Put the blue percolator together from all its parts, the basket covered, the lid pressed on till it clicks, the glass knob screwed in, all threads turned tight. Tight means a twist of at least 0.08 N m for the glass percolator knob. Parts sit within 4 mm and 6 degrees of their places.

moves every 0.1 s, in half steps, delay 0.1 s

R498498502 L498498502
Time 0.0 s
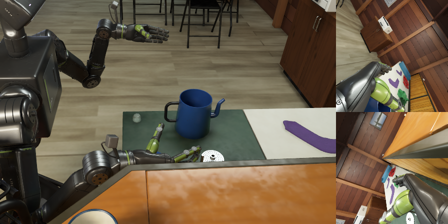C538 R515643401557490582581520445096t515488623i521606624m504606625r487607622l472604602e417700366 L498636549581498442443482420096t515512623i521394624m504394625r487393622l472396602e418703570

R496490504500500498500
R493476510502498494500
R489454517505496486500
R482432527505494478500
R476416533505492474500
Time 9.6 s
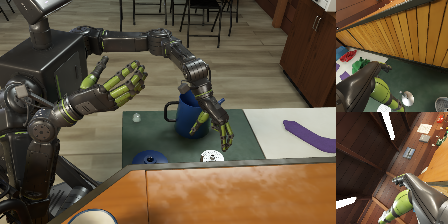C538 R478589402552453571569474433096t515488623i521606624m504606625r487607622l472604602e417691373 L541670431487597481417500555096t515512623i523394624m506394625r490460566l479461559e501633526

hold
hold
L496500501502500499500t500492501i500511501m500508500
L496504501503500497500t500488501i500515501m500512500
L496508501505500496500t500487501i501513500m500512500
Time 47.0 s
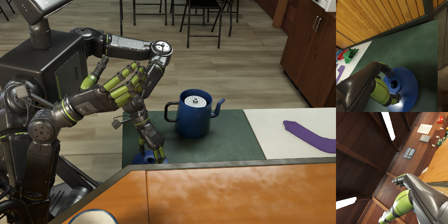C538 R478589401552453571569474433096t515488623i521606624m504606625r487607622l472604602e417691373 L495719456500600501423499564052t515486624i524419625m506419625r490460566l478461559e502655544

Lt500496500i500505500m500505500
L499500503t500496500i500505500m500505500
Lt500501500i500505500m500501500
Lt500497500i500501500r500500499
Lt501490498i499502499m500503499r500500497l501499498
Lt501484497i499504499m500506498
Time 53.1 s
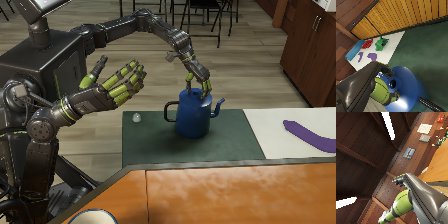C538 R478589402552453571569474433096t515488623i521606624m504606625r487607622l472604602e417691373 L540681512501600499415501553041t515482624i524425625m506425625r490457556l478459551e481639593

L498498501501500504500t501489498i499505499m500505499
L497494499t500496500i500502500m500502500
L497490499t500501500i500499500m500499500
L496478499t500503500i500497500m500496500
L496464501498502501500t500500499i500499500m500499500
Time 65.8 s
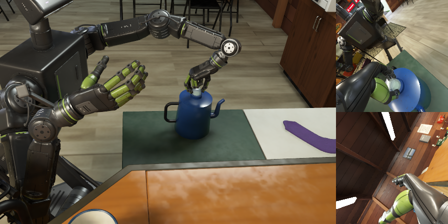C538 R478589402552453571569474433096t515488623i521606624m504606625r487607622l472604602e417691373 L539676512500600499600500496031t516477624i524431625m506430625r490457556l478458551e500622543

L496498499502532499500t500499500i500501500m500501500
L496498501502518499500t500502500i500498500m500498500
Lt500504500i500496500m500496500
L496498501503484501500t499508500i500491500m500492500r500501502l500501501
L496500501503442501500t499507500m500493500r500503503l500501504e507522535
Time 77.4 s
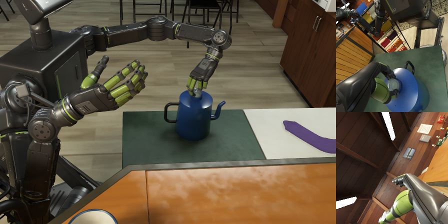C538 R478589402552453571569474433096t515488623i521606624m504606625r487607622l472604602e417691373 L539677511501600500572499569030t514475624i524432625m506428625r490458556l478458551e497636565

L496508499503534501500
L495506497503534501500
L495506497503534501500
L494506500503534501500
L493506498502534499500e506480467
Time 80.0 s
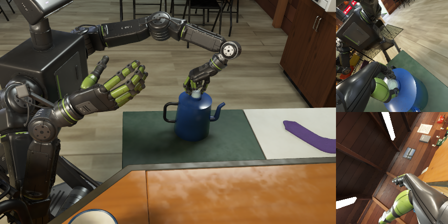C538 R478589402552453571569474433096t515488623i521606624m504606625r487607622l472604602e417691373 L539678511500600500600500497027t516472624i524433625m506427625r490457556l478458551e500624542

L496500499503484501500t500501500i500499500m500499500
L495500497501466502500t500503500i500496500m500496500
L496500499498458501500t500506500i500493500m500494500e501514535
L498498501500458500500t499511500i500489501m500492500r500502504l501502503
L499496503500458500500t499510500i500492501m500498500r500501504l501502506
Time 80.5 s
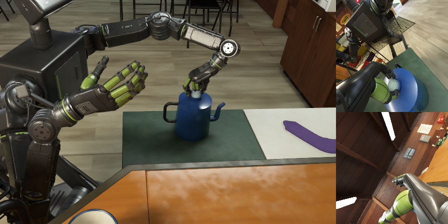C538 R478589402552453571569474433096t515488623i521606624m504606625r487607622l472604602e417691373 L539678511499600501598500521038t516478625i524428625m506422625r490457556l478458551e500625546

L498496501500458500500t499506500i500496500m500501500r500502507
L498496501500458500500t500501500l500501502
L498496501498458501500t500499500r500501505l500500502
L498496501498458501500r500500502l500500502
L498498501500458500500r500500502e488510546
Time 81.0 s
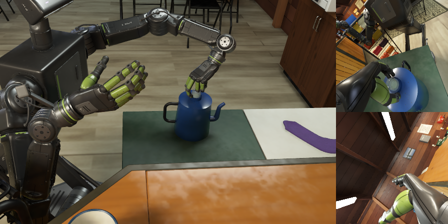C538 R478589402552453571569474433096t515488623i521606624m504606625r487607622l472604602e417691373 L539677510499600501582500557048t515485625i524422625m506421625r490460565l479461557e498625556

L498496501500460500500l500500502
L498498501500460500500
L499496498497458499500
L497496499497458499500
L498496501500458500500
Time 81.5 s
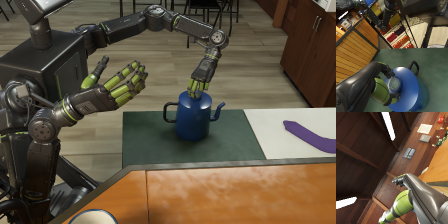C538 R478589402552453571569474433096t515488623i521606624m504606625r487607622l472604602e417691373 L539677510499600500554500584048t515485625i524422625m506421625r490460566l478461559e495626568

L498496501500460500500
L500496500500460500500
L499496498500458500500t500499500m500501500
L497498499500458500500t500494499i500502500m500503499r500500499l501500499e478488530
L496496501498462501500t500499500i500500501m500501500r499500500l501500500
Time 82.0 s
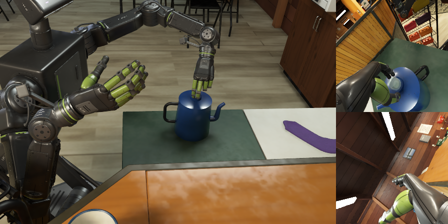C538 R478589402552453571569474433096t515488623i521606624m504606625r487607622l472604602e417691373 L539677509499600500518500598047t515484625i524422625m506422625r490460566l478461559e489625578

L498496501498476501500t500494499i500503500m500503499r500500499
Lt500501500i499500500m500499500r500500501
Li500501500m500501500
hold
L496498499t500496500i500505500m500504500
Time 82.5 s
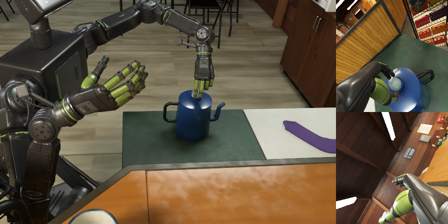C538 R478589402552453571569474433096t515488623i521606624m504606625r487607622l472604602e417691373 L539677509499600500503500600043t515482624i523424625m506424625r490460566l479461559e487623582

L492496501501500497500t500496500m500504500
L490496501501500496500t500496500i500506500m500504500
Lt500497500i500505500m500504500
Lt500497500i500499500m500499500
Lt500497500i500499500
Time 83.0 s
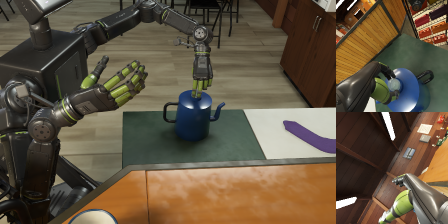C538 R478589402552453571569474433096t515488623i521606624m504606625r487607622l472604602e417691373 L538677509501600500503500600034t515477624i524429626m506428625r490460566l479461559e486623583

Li500504499m500502499r500500499
Lt500493499i500507499m500506499r500500498l500500498
Lt500488497i499509498m500508498r500500497
Lt501487497i499509498r500500497l501500497
Lt501487497m500508498r500500497
Lr500500497l501500497
Lr500500497
L498500501500508500500t500487497r500500497l500500498
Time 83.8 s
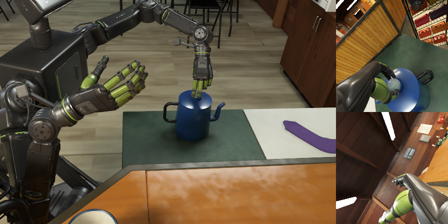C538 R478589402552453571569474433096t515488623i521606624m504606625r487607622l472604602e417691373 L538677509500600500503500600031t516475624i524430625m506429625r490460562l479461556e486623583

L498502501500520500500m500507498r500500497l500500498
L498504501501530502500
L496504501501534502500r500499498l500499498e517504474
L496504501502528499500
L496502501502520499500
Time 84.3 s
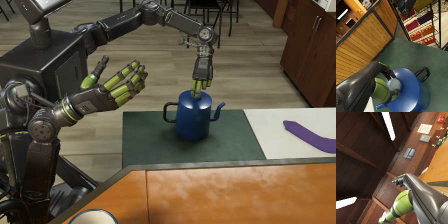C538 R478589402552453571569474433096t515488623i521606624m504606625r487607622l472604602e417691373 L538677509500600500522500598031t517476624i524430625m506429625r491460558l479460553e489624579

L496502501500514500500t498487497r499499499l500499499
L496504501500512500500
L496502501500512500500
L496502501501512502500t496487497r500499499l500499499
L496504501501512502500
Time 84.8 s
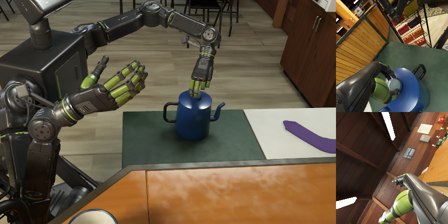C538 R478589402552453571569474433096t515488623i521606624m504606625r487607622l472604602e417691373 L538677509501600500535500594030t518476624i524431625m506429625r490459557l478459551e491625576

L496504501500512500500
L496502501500512500500
L498502501500512500500
L497502499500512500500
L496502499500512500500
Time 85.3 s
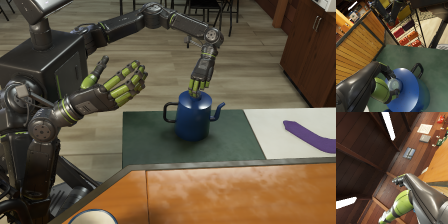C538 R478589402552453571569474433096t515488623i521606624m504606625r487607622l472604602e417691373 L538677509500600500544500590030t517475624i524431625m506429625r490458556l478458551e492626574

L496504501500518500500
L497504499500526500500t495487497r500499500
L497502499500524500500
L497502499500514500500
L497502499i499504499
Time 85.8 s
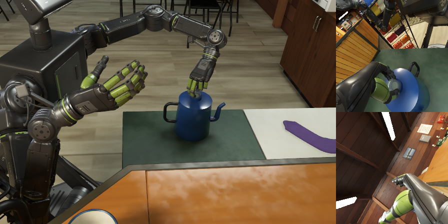C538 R478589402552453571569474433096t515488623i521606624m504606625r487607622l472604602e417691373 L538677510500600500559500581029t516475624i524433625m506429625r490457556l478458551e494627569

hold
hold
L498500501
L498498501t497490498i500503500m500505499e501492496
L498496501t499497500i500501500m500502500
L497494499t500501500i500499500m500499500
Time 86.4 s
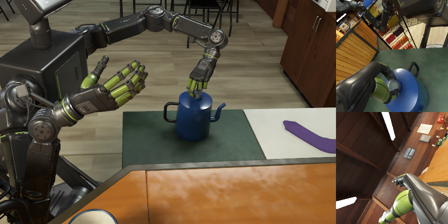C538 R478589402552453571569474433096t515488623i521606624m504606625r487607622l472604602e417691373 L538677510500600500560500580029t516475624i524433625m506429625r490457556l478458550e494626569

L498482501t500503500i500497500m500497500
L498468501500500500500t500505500i500495500m500495500
L499448504501498502500t499510500i500489500m500490500r500500503l500502504
L501438508501494504500t499508500m500494500r500501504l500501503
L502448514502484508500i500493500r500503505l501502506
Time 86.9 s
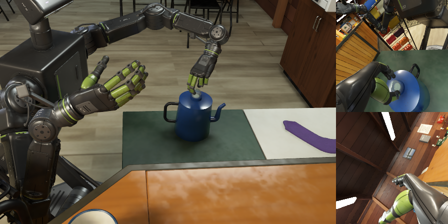C538 R478589402552453571569474433096t515488623i521606624m504606625r487607622l472604602e417691373 L538671510500600500560500580042t516481625i524427625m506423626r490457557l478459551e494624568

L504468518504476513500r500502505l500501502
L506478523506472517500r500501505l500500502
L508482525506470517500r500500504l500500502
L506482525506470517500
L506482525506470517500
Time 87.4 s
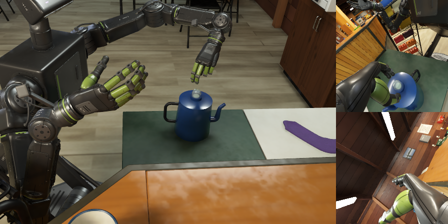C538 R478589402552453571569474433096t515488623i521606624m504606625r487607622l472604602e417691373 L539661515487599503541503591052t515486624i524420625m506419626r490460565l478460556e493622568

L507482527506470517500m501500500r500500501l500500502
L507482527506470517500
L506482525505472515500l501500501
L505484522506474513500
L503488516506482511500e502510499
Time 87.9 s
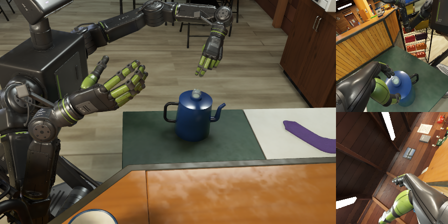C538 R478589402552453571569474433096t515488623i521606624m504606625r487607622l472604602e417691373 L541657522471596502514502599052t515487624i524420625m507419625r490460566l478460559e493621570

L501492510502490508500l500501501
L499496504501494504500
hold
hold
hold
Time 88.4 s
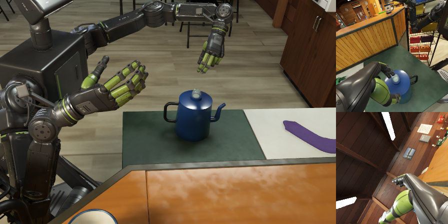C538 R478589402552453571569474433096t515488623i521606624m504606625r487607622l472604602e417691373 L542655524465594501503500600052t515487624i524420625m507419625r490460566l479461560e493623570

hold
hold
hold
hold
hold
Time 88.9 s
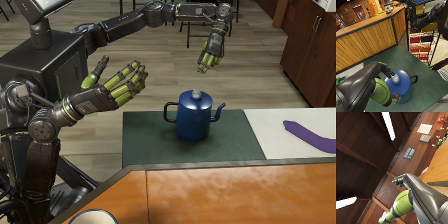C538 R478589402552453571569474433096t515488623i521606624m504606625r487607622l472604602e417691373 L542655524465594502504500600052t515487624i524420625m507419625r490460566l479461560e493623570

hold
hold
hold
hold
hold
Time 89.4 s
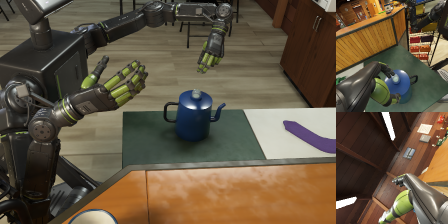C538 R478589402552453571569474433096t515488623i521606624m504606625r487607622l472604602e417691373 L542655524465594502504500600052t515487624i524420625m507419625r490460566l479461560e493623570

done
